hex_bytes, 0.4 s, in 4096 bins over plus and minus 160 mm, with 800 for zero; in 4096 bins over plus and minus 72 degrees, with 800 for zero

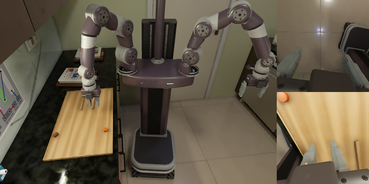R -270 674 768, 0 100 2, -100 0 2, 34. L 628 632 788, 0 100 0, -100 0 6, 94. Base. Camera 770, -1 61 79, 100 2 0

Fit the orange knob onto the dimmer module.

BD258F8097FB802800A248047FE802800800800000800800800
